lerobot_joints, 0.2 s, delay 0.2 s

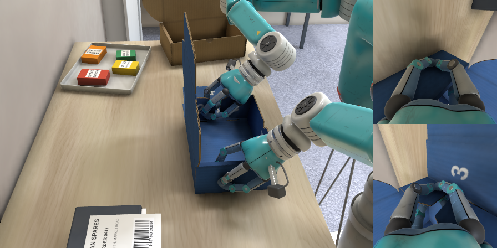R joints 77 53 -76 132 35 -93 -34, 475 -172 29, 71 -6 -70, -43 75 -50, 1, tips 0 -7 122, 7 0 123, 0 7 123, -8 0 121. L joints 104 44 -100 119 -135 61 151, 505 63 35, 65 -21 -73, 67 61 42, 11, tips 0 6 122, 7 0 122, 0 -19 121, -19 0 121. Torso joints 309. Base. Camera 698 552 573, -18 -77 -61, -97 23 0
{"right_j1.pos": 77.1, "right_j2.pos": 53.1, "right_j3.pos": -76.4, "right_j4.pos": 132.1, "right_j5.pos": 35.2, "right_j6.pos": -93.4, "right_j7.pos": -33.9, "right_grip.pos": 0, "right_thumb_x.pos": 0.0, "right_thumb_y.pos": -6.6, "right_thumb_z.pos": 121.8, "right_index_x.pos": 7.0, "right_index_y.pos": 0.0, "right_index_z.pos": 122.5, "right_middle_x.pos": 0.0, "right_middle_y.pos": 7.4, "right_middle_z.pos": 123.0, "right_ring_x.pos": -7.7, "right_ring_y.pos": 0.0, "right_ring_z.pos": 121.1, "left_j1.pos": 103.9, "left_j2.pos": 44.1, "left_j3.pos": -100.2, "left_j4.pos": 119.0, "left_j5.pos": -135.4, "left_j6.pos": 61.2, "left_j7.pos": 150.7, "left_grip.pos": 9, "left_thumb_x.pos": 0.0, "left_thumb_y.pos": 5.9, "left_thumb_z.pos": 121.8, "left_index_x.pos": 6.5, "left_index_y.pos": 0.0, "left_index_z.pos": 122.4, "left_middle_x.pos": 0.0, "left_middle_y.pos": -19.0, "left_middle_z.pos": 120.7, "left_ring_x.pos": -18.9, "left_ring_y.pos": 0.0, "left_ring_z.pos": 121.0, "t1.pos": 309.0, "forward.pos": 0.0, "left.pos": 0.0, "turn_left.pos": 0.0}

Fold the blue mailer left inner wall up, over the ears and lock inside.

{"right_j1.pos": 76.1, "right_j2.pos": 52.8, "right_j3.pos": -78.1, "right_j4.pos": 132.1, "right_j5.pos": 31.7, "right_j6.pos": -93.5, "right_j7.pos": -33.2, "right_grip.pos": 0, "right_thumb_x.pos": 0.0, "right_thumb_y.pos": 13.8, "right_thumb_z.pos": 106.6, "right_index_x.pos": -23.5, "right_index_y.pos": 0.0, "right_index_z.pos": 97.0, "right_middle_x.pos": 0.0, "right_middle_y.pos": -24.5, "right_middle_z.pos": 95.6, "right_ring_x.pos": 19.8, "right_ring_y.pos": 0.0, "right_ring_z.pos": 98.5, "left_j1.pos": 102.0, "left_j2.pos": 44.0, "left_j3.pos": -100.9, "left_j4.pos": 118.9, "left_j5.pos": -139.0, "left_j6.pos": 60.0, "left_j7.pos": 151.3, "left_grip.pos": 0, "left_thumb_x.pos": 0.0, "left_thumb_y.pos": -7.1, "left_thumb_z.pos": 113.8, "left_index_x.pos": -12.6, "left_index_y.pos": 0.0, "left_index_z.pos": 108.3, "left_middle_x.pos": 0.0, "left_middle_y.pos": -5.0, "left_middle_z.pos": 113.8, "left_ring_x.pos": -3.9, "left_ring_y.pos": 0.0, "left_ring_z.pos": 113.0, "t1.pos": 307.4, "forward.pos": 0.0, "left.pos": 0.0, "turn_left.pos": 0.0}
